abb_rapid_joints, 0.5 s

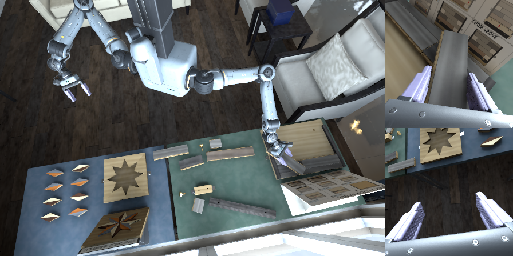R joints 48 134 -49 131 -40 44 -89, 293 -436 342, 35 45 -82, 56 -80 -20, 94. L joints 94 127 -126 98 -10 -36 -67, 166 839 87, 25 75 -62, 95 -32 0, 63. Torso joints 432. Base. Camera 670 445 1331, -37 -17 -91, -35 94 -4
T_ROB_R: MoveAbsJ [48.5,134.4,-49.4,131.4,-39.7,44.5,-89.4], vmax, fine, tool0;
T_ROB_R: g_MoveTo 94.0;
T_ROB_L: MoveAbsJ [93.6,126.6,-126.1,98.4,-10.4,-36.4,-66.8], vmax, fine, tool0;
T_ROB_L: g_MoveTo 62.7;
Set_torso [431.7];
Set_base [0.0,0.0,0.0];

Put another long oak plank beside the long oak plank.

T_ROB_R: MoveAbsJ [48.5,134.4,-49.5,131.4,-39.7,44.4,-89.4], vmax, fine, tool0;
T_ROB_L: MoveAbsJ [104.6,124.1,-125.6,87.7,-27.1,-47.0,-52.4], vmax, fine, tool0;
T_ROB_L: g_MoveTo 52.7;
Set_base [0.0,-0.1,0.0];
